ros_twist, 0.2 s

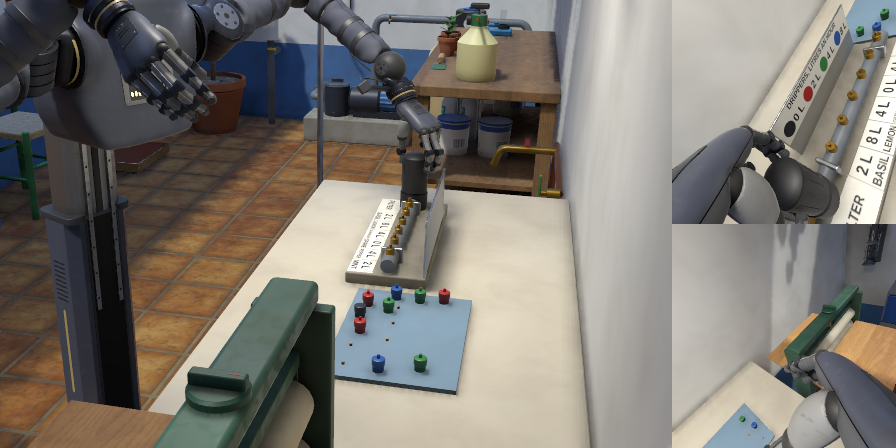R 527 -252 449, 43 61 -67, 76 -65 -11, 96, tips 15 -12 123, 21 106 124, 4 106 125, -13 107 122, -28 104 102. L 402 516 132, 0 1 -100, -99 17 0, 66, tips 15 -6 124, 24 -87 126, 7 -87 125, -10 -40 66, -22 -39 59. Base. Camera 1359 -1049 696, -56 74 -36, 80 61 1

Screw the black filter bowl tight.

right_twist: {linear: {x: 0.000, y: 0.000, z: 0.000}, angular: {x: 0.00, y: 0.00, z: 0.00}}
right_gripper: {position: 0.096}
right_thumb: {thumb_x: 0.000, thumb_y: 0.000, thumb_z: 0.000}
right_index: {index_x: 0.000, index_y: 0.000, index_z: 0.000}
right_middle: {middle_x: 0.000, middle_y: 0.000, middle_z: 0.000}
right_ring: {ring_x: 0.000, ring_y: 0.000, ring_z: 0.000}
right_little: {little_x: 0.000, little_y: 0.000, little_z: 0.000}
left_twist: {linear: {x: 0.002, y: 0.000, z: 0.002}, angular: {x: -0.03, y: -0.03, z: 0.76}}
left_gripper: {position: 0.066}
left_thumb: {thumb_x: 0.000, thumb_y: 0.000, thumb_z: 0.000}
left_index: {index_x: 0.000, index_y: 0.000, index_z: 0.000}
left_middle: {middle_x: 0.000, middle_y: 0.000, middle_z: 0.000}
left_ring: {ring_x: 0.000, ring_y: 0.000, ring_z: 0.000}
left_little: {little_x: 0.000, little_y: 0.000, little_z: 0.000}
cmd_vel: {linear: {x: 0.000, y: 0.000}, angular: {z: 0.00}}
